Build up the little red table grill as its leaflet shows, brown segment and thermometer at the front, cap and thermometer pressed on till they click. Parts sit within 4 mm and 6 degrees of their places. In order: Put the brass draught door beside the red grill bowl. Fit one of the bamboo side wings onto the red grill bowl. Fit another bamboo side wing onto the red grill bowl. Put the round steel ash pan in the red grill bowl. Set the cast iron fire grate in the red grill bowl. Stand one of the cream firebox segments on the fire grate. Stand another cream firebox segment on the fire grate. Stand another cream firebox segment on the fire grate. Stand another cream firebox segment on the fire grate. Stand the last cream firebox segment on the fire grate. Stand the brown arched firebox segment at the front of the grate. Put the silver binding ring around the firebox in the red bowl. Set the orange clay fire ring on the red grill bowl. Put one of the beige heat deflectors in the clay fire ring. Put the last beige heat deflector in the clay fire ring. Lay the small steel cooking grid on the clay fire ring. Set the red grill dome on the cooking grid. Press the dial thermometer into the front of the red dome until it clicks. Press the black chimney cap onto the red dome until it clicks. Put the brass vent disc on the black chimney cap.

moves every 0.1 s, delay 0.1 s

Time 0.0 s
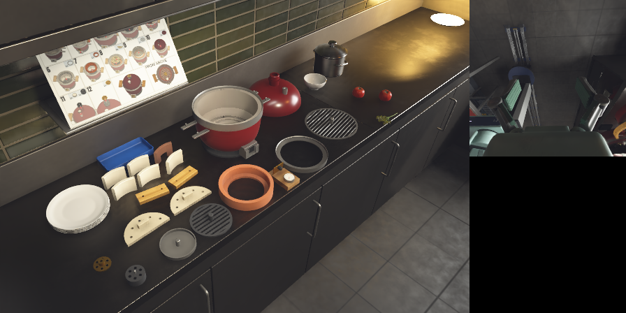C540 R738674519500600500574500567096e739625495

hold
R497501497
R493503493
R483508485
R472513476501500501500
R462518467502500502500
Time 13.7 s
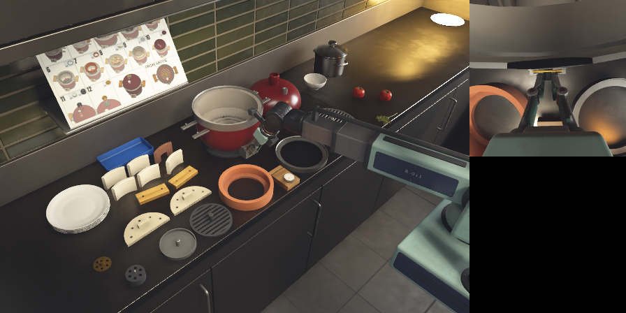C540 R519740544469589534574501567012e556688510

hold
hold
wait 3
R500500499500500500511
hold
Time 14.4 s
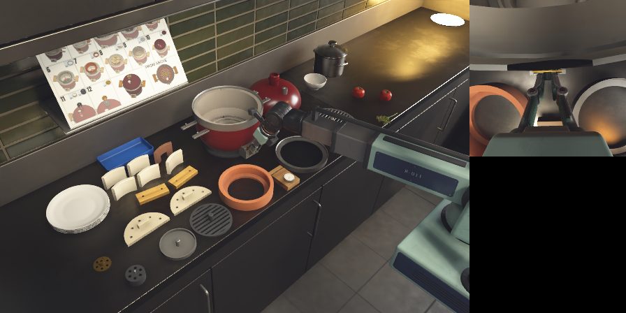C540 R519740544469589533574501567012e556688510

hold
R500500500
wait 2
R502497499
R504490496
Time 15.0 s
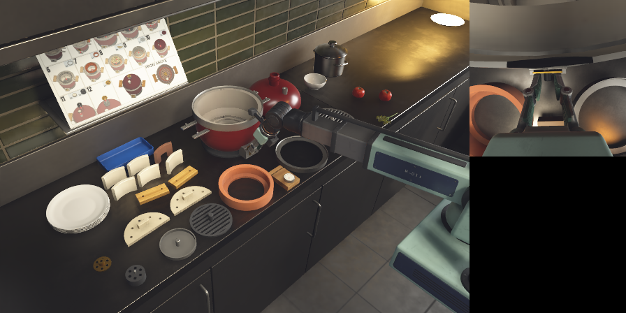C540 R519740544469589533574501567024e556688510

R505484493500501499500
R504479490499502499500
R497479487498505499500
R486483483496511499500
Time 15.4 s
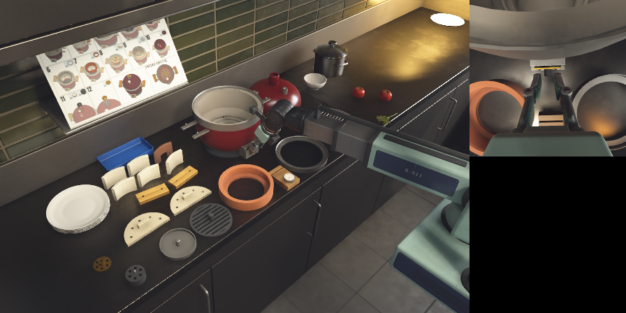C540 R520736542470589533575500566024e557684508

R474489480494516498500
R464494478493521498500
R458498477493523498500
R456500477494524498500
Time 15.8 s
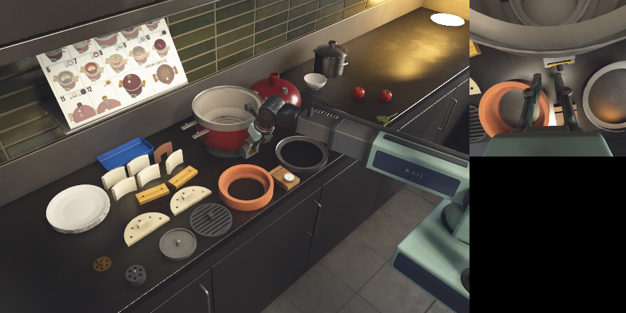C540 R512731535478592532586503551024e543679503

R454501478495525499500
R454502478495525499500
R453502478496525499534
R452503478496525500500
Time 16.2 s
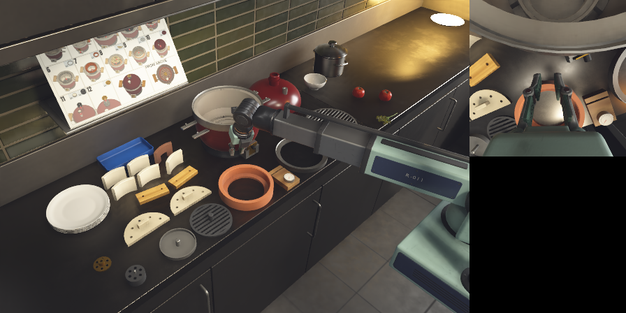C540 R499732529487594532596504529024e529678499

R452503478497525500500
R452504478497526500500
R452505478498526499500
R452505479498525499500
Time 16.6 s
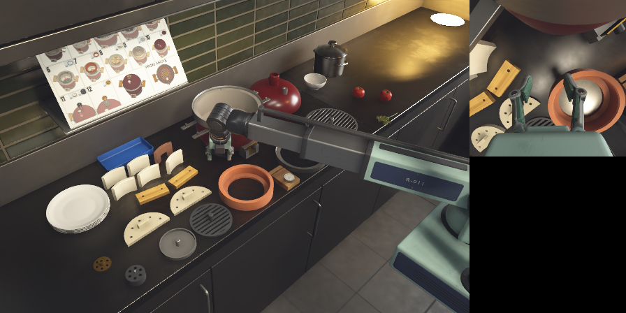C540 R482733521497595530600504497058e504679494

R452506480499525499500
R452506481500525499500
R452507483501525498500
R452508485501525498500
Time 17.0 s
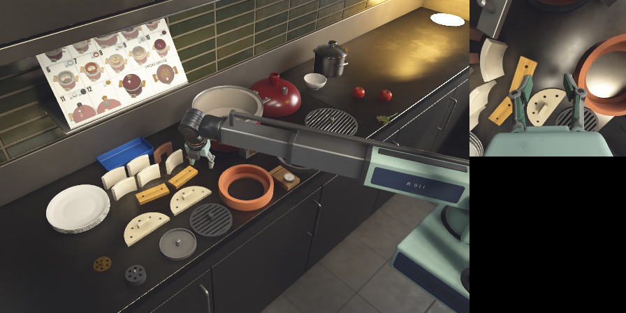C540 R467735514507596529595502469058e483680489

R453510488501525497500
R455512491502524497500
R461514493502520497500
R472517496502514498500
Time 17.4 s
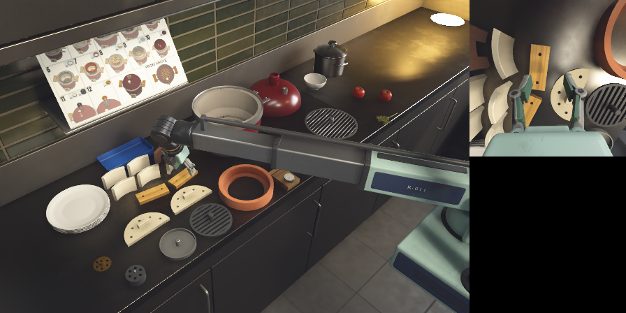C540 R453737511517595527585500447058e468683488

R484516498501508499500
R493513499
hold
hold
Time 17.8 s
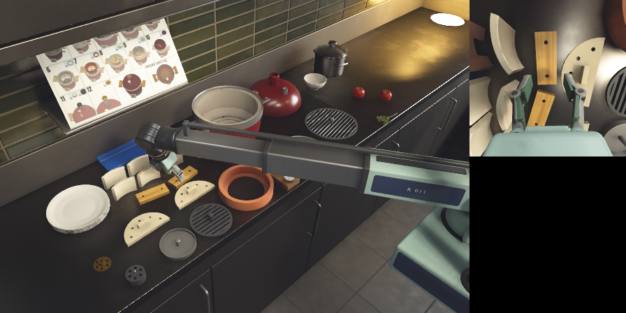C540 R446743510522594526577500436058e457688488

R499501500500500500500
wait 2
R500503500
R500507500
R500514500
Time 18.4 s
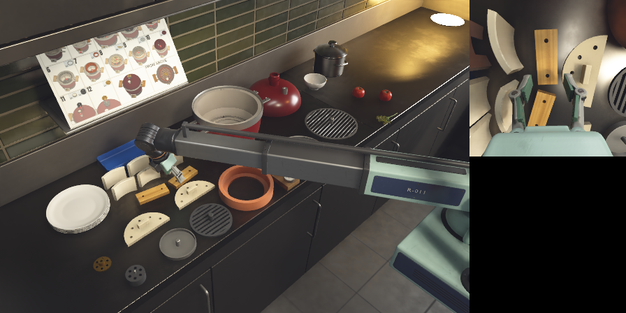C540 R446744510522594526577500436058e457689488

R499519500
R499519500
R500516500
hold
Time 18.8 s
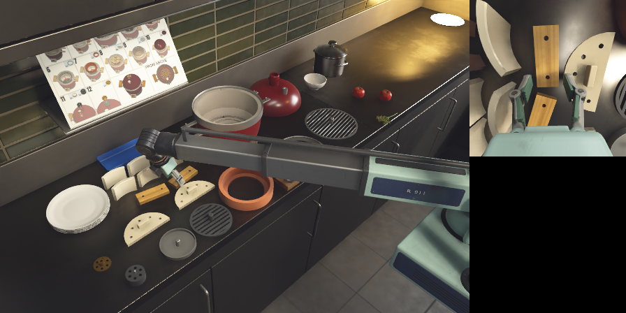C540 R445749510522594526577500436058e457694488

hold
R499505501500500501460
R499505501501500501460
R499505501501500501460
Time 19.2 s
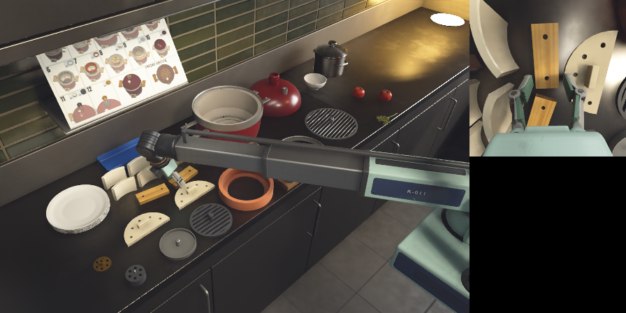C540 R446749509523594526577499436057e457694488

R499508501501500500460
R499508501501500501490
R499508502501500501490
R499508502501500501490
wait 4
R499501502
R499493502
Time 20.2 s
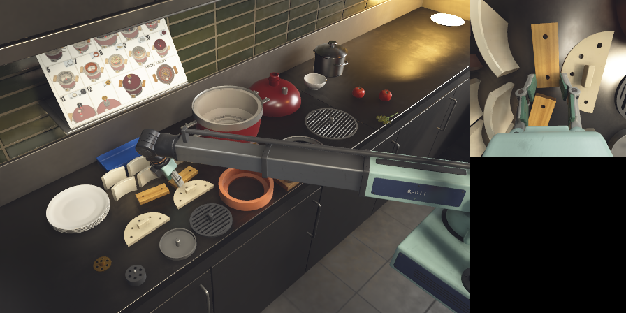C540 R446749509523594526577499436043e456694488

R500475501501499501500
R502456499500497500500
R505440496499494500500
R506434496498491500500
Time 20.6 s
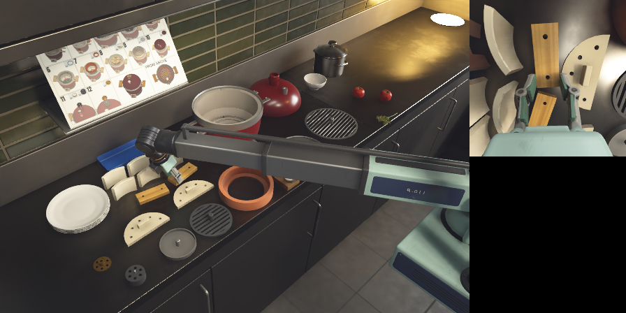C540 R446743510522594526578500437043e457688488

R510432496497487500500
R514431499497483501500
R521435505497480501500
R527440512497478501500
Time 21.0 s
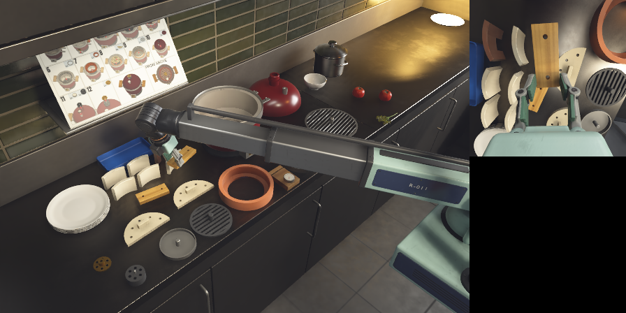C540 R449719509517595527587499450043e465664487

R534449522497477501500
R539457532498477501500
R544467540498478501500
R546475545499479500500
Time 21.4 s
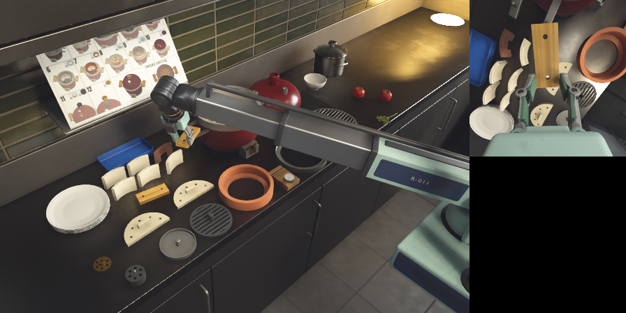C540 R458703514509596527596499471043e476652491

R547482548499480500500
R548487550500480500500
R548491552500481501500
R548493552501482501500
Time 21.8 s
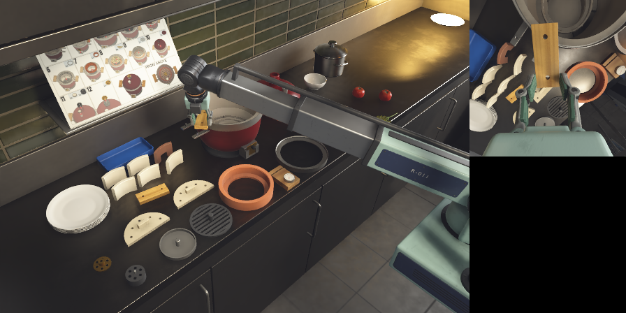C540 R473697529503596526600499494043e494646504

R548496552501482501500
R548498552501482500500
R548500553501482500500
R548501553502482500500
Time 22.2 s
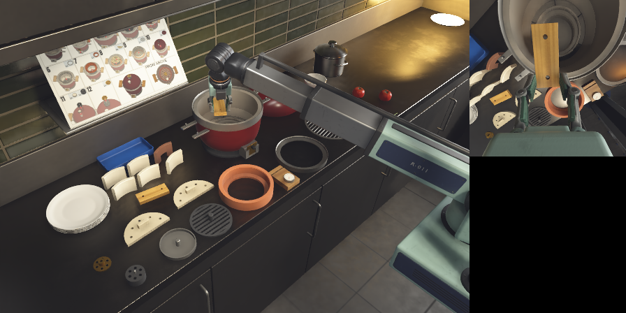C540 R490695549495596527599500517043e516645523

R548502553502482501500
R548503552502483501500
R548504552503483501500
R548505552503483501500
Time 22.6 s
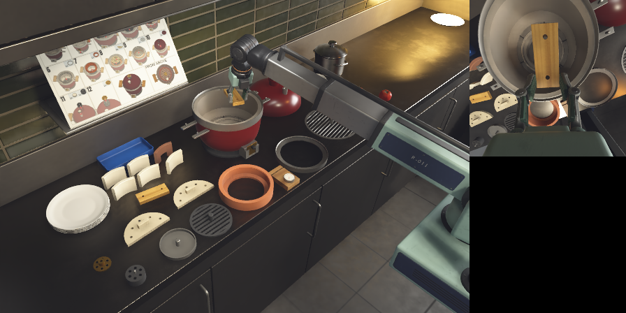C540 R504695564490596527594500534043e529646534

R547506552503482501500
R547508552503482501500
R545512550503483501500
R542516547504485501500
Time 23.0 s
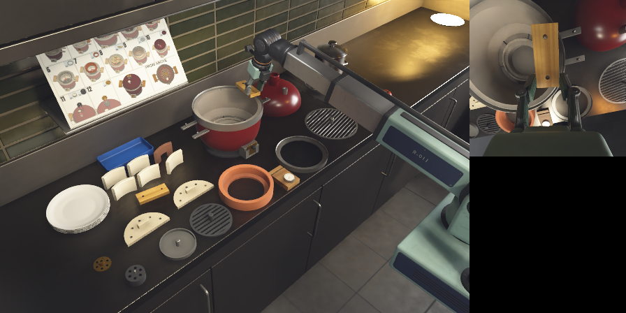C540 R519697581483595527585500552043e546648548

R532520536503488501500
R522523525502492501500
R512525513
R506526506
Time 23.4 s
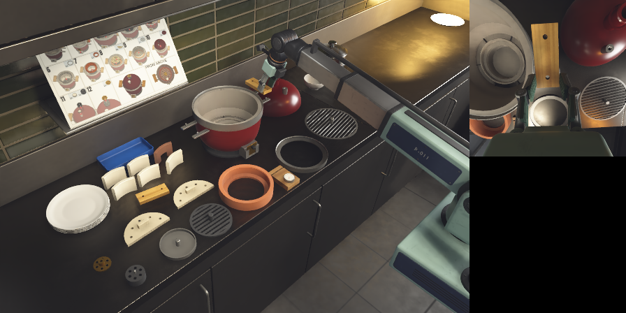C540 R531704594478594527576500565043e559656560

R502520502
R500513500
R500507500
hold
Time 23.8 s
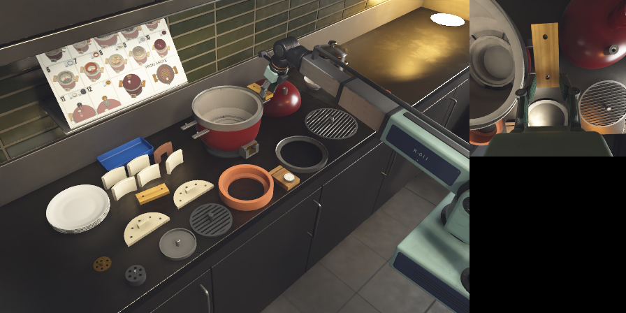C540 R532711595478594527576500565043e560660561

hold
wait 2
R500501499500500499500
R500502499
R500504499
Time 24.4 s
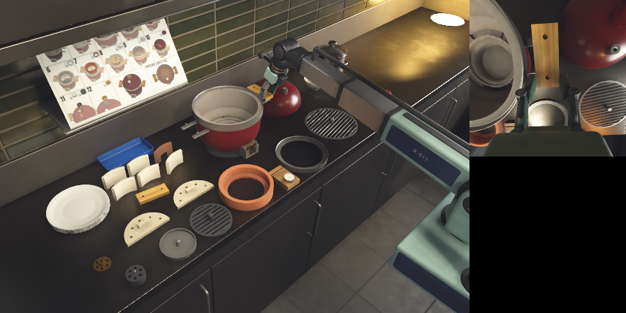C540 R532711595478594527576499565043e560661560

R500505500
R500506500
R500506500
R500507500
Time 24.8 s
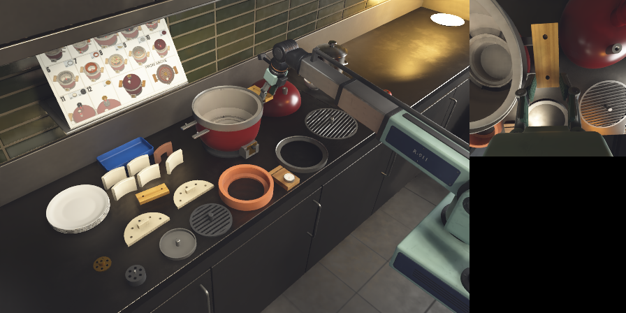C540 R532713595479594527576499565043e559662560

R500507500
R500507500
R500508500
hold
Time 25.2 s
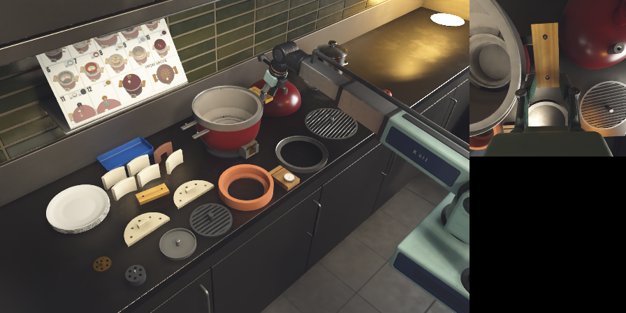C540 R532714595478594527576499565043e559663560

R500501500
hold
hold
hold
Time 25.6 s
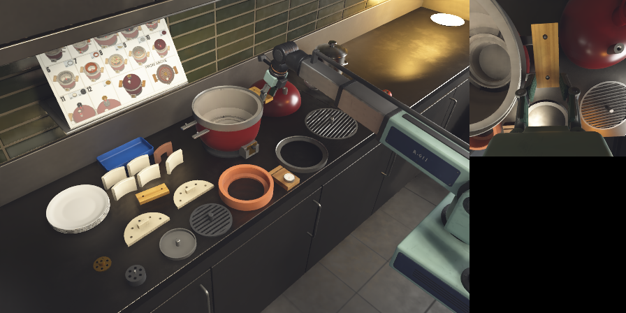C540 R532714595478594527576499565043e560663560

hold
hold
R500501500500500500510
R500501500500499500508
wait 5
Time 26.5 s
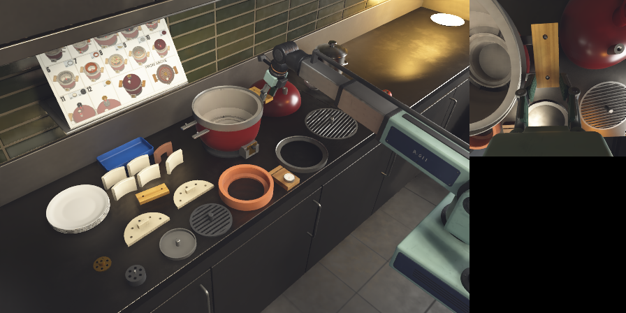C540 R532714595478594527575499566051e560663560

hold
R500497500
R500491500
R500483500
R500475500
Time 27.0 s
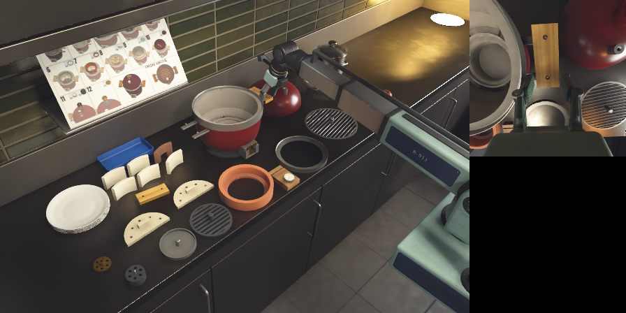C540 R532713595478594527575499566051e560662560

R497471497
R490474490500497499500
R481480481499493498500
R469485469498487497500
